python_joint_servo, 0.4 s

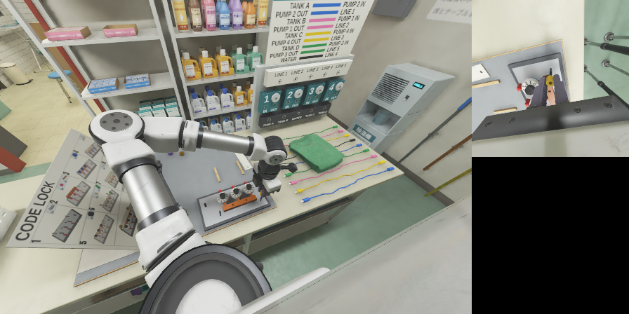R joints -23 106 97 133 83 75 -19, 501 -236 97, 0 1 -100, -100 -1 0, 15. Torso joints 639. Base. Camera 244 -28 630, 64 -24 -73, -36 -93 0
arm.servo_j([-0.399, 1.850, 1.694, 2.316, 1.444, 1.304, -0.323])
arm.gripper.move(0.015)
torso.move(0.639)
base.move(0.000, 0.000, 0.000)

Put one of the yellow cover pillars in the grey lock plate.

arm.servo_j([-0.386, 1.836, 1.726, 2.315, 1.476, 1.290, -0.335])
arm.gripper.move(0.008)
